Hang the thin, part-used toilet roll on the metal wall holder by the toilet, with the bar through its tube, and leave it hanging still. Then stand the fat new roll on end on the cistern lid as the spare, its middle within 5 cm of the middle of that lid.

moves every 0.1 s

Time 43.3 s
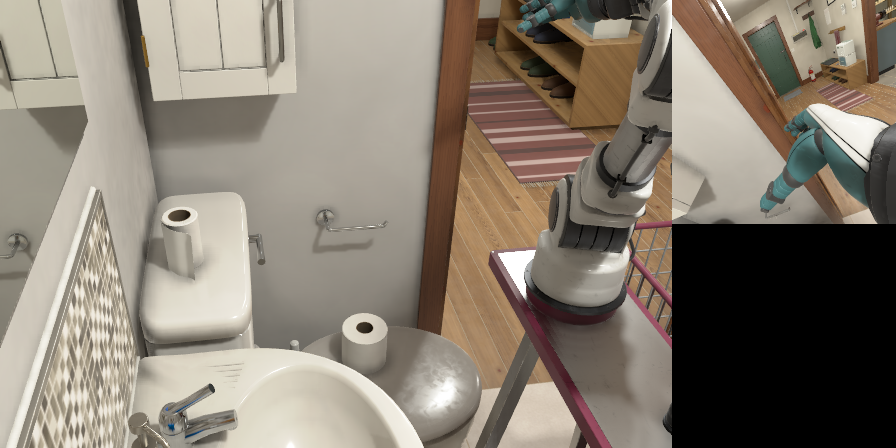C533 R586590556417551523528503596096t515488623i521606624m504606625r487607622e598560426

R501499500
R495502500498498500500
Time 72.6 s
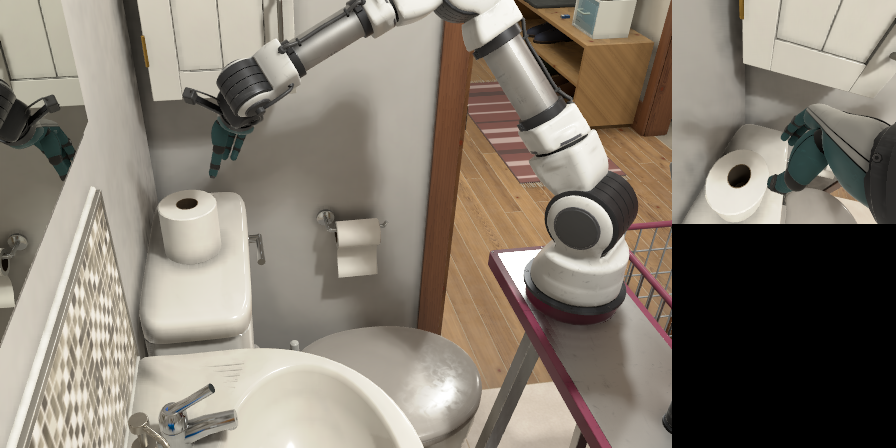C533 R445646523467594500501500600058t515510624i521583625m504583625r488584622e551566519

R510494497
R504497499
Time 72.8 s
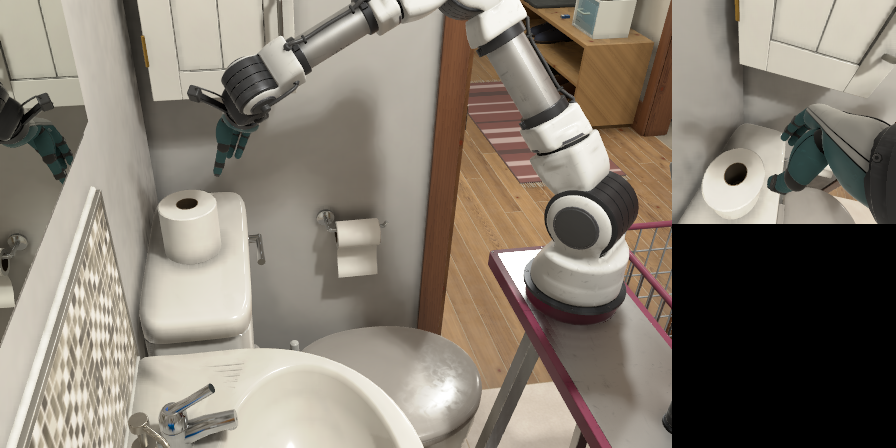C533 R446645523467594500501500600058t515510624i521583625m504583625r488584622e552565519

hold
hold
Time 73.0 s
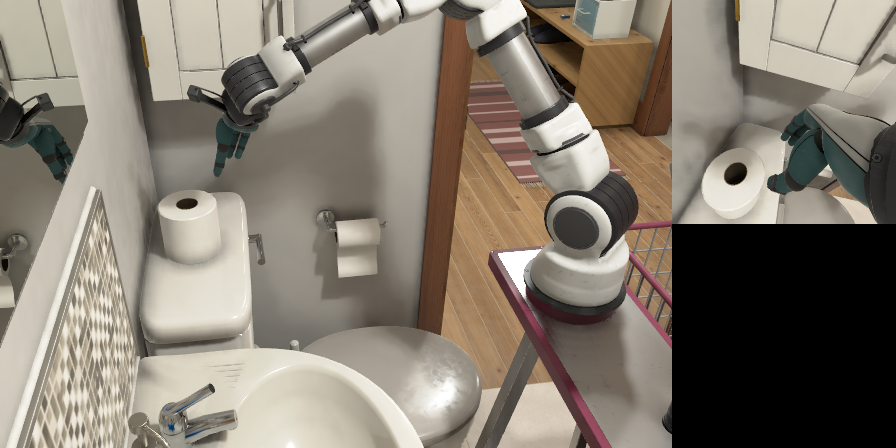C533 R446645523467594500501500600058t515510624i521583625m504583625r488584622e552565519

hold
hold
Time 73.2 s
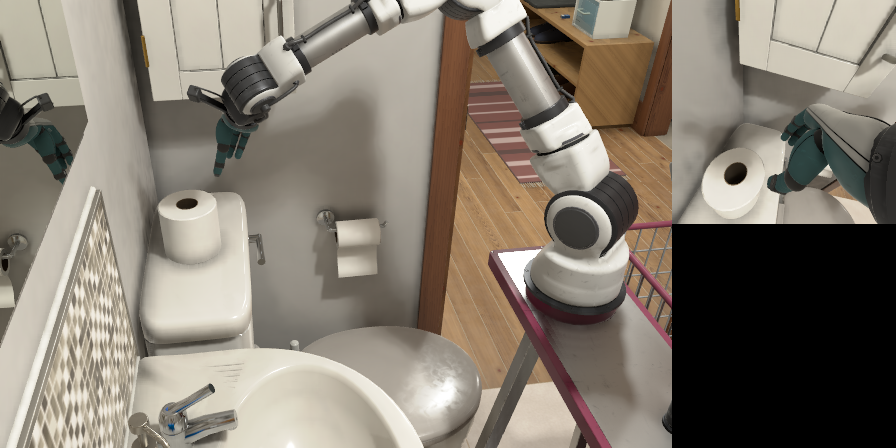C533 R446645523467594500501500600058t515510624i521583625m504583625r488584622e552565519

hold
hold
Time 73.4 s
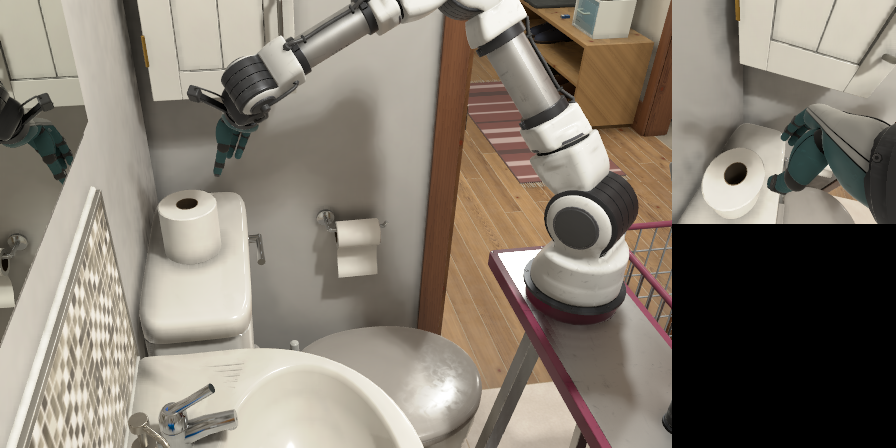C533 R446645523467594500501500600058t515510624i521583625m504583625r488584622e552565519

hold
hold
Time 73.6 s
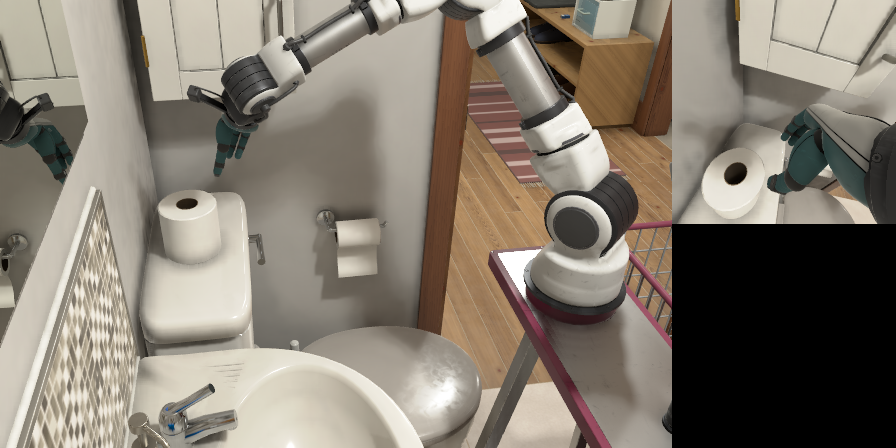C533 R446645523467594500501500600058t515510624i521583625m504583625r488584622e552565519

done
